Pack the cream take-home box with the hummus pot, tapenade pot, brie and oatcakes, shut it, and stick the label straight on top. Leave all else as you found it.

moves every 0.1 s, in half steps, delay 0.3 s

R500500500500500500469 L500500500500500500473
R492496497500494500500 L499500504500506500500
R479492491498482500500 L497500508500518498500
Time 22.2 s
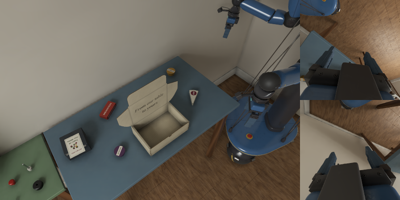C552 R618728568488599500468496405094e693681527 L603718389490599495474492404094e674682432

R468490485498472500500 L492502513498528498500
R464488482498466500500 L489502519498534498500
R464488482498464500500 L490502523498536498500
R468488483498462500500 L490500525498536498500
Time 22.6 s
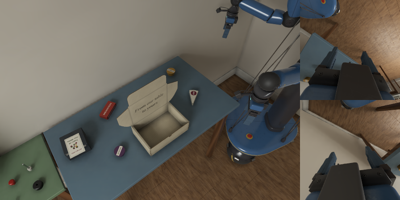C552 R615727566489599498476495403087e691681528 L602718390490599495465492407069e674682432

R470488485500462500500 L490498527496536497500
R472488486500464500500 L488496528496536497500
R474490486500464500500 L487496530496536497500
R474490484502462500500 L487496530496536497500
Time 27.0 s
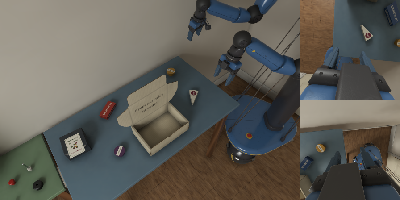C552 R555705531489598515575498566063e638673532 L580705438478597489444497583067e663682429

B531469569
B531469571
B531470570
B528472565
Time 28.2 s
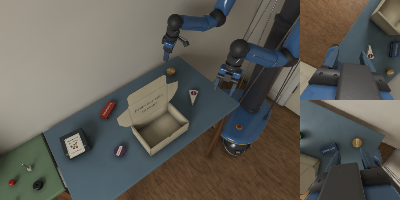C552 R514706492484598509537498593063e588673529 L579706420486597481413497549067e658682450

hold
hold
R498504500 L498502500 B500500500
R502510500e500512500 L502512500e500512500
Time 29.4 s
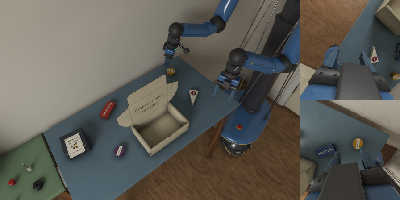C552 R515718492483598509537498593063e589683529 L580718420486597481413497549067e659692450

R500538500e500540500 L500538500e500540500
R500538500e500540500 L500538500e500540500
R500538500e500540500 L500538500e500540500
R500532500e498538498 L500532500e496540499
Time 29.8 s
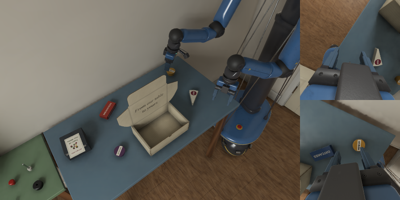C552 R515727492483598509537498593063e589692529 L580727419486597481413497549067e659701450

R500518500e496530497 L502518500e494532499
hold
hold
hold
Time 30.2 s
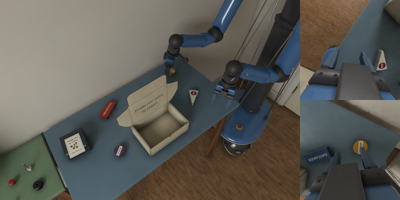C552 R515734492483598509537498593063e588700529 L580735420486597481413497549067e658710450

hold
hold
R512502512500488502500 L487502518498510500500
R525502524500478502500 L472504538498522502500
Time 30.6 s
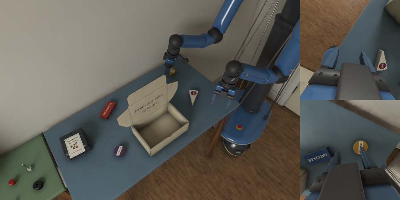C552 R515734492483598509537498593063e588702528 L580734420486597481413497549067e658711449

R533500535502470502500 L462502553497530504500
R538500540501464504500 L458502560497534504500
R540502541499464504500 L456504564497534504500
R540502541499464504500 L454504564497534504500
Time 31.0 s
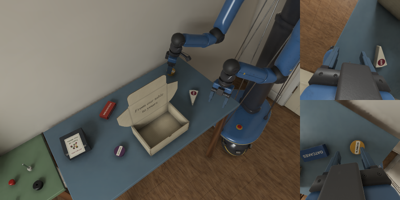C552 R518735495481598506526499597063e592704531 L576735425483597481419497558067e657711449

R540502541499464504500 L456504564497536504500
R541502539499462504500 L454504564497536506500
R541500539499462504500 L456504564497536506500
R540500541499464504500 L456504564497536504500
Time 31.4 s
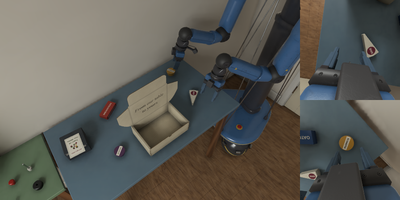C552 R527735504477597500498499600063e603709540 L565736439476596484437497578067e653711450

R540502541499464504500 L456502564499536504500
R541502539499464504500 L456504564499534504500
R541502539499464504500 L456504564499534506500
R541500539499464504500 L455504566499536506500
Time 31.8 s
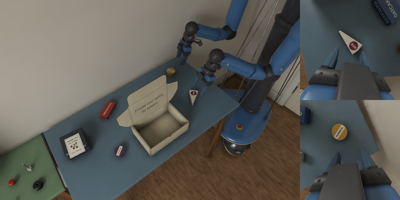C552 R536735513475596492470500595063e615711547 L555737453470595489461498592067e648711452

R536500532500470502500 L458504564499536506500
R527502524500476502500 L456502564499536506500
R514502512500486500500 L456502564499536504500
L457504566499534504500
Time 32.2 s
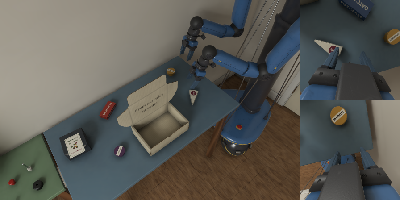C552 R544735522475596485445499584063e628711553 L545738467464593497487498599067e641709454

R500500500 L457504566501534506500
L457504566501536506500
L458502564501536504500
L460502563501534504500
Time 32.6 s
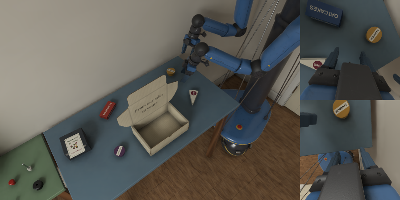C552 R547735524476595482438499579063e632711553 L535739481461592506514499599067e633707458

L466502553501530504500
L474502540501522504500
L486500522500512502500
hold
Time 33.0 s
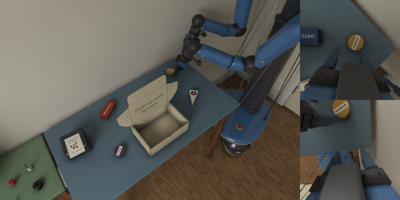C552 R547735524476595482438499579063e632711553 L525740495461591517539500592067e624703462

hold
hold
L491518505502500500500
L482534509
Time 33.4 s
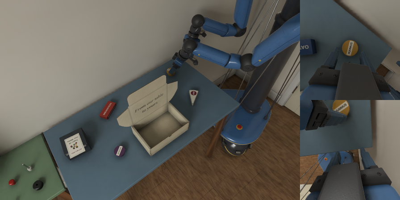C552 R547735524476595482438499579063e632711553 L523740499462590520546500589067e620701464

L482536509
L487532508500500502500
L493520503
hold
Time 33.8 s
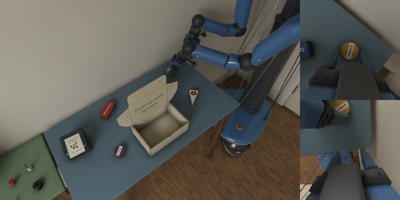C552 R547735524476595482438499579063e632711553 L520745500462590521546500589067e619700464

L500498500
hold
L500500500500500500496
hold
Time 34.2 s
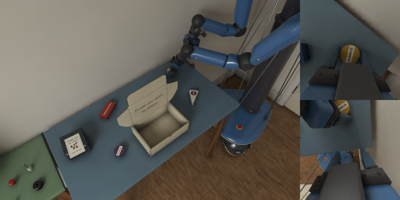C552 R547735524476595482438499579063e632711553 L519748501461590520546500589067e618699464

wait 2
L500498500500500500496
hold
L500500500500500500496
L500500500
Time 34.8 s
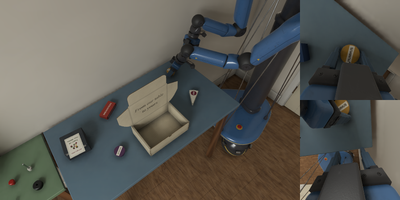C552 R547735524476595482438499579063e632711553 L519748501461590520546500589063e618699464

L500500500500500500496
hold
L500496500500498500496
L500476500500498500505
L503452496500496500500
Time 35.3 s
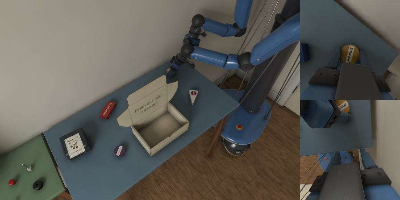C552 R547735524476595482438499579063e632711553 L519748501461590521546500589056e618699464

L512436476500486498500
R498498498 L523432455500476498500
R484498483500494502500 L529444442500468500500
R469500465499488504500 L532462434500464500500
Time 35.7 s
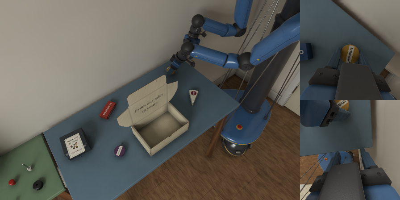C552 R547735524476595482438499579063e632711553 L519743500460590520545500589054e618699464

R452498444499482506500 L533470430500462500500
R442498428499478506500 L533468430500462500500
R440500418499474506500 L533468432498462500500
R442500416499472506500 L535468430498462498500
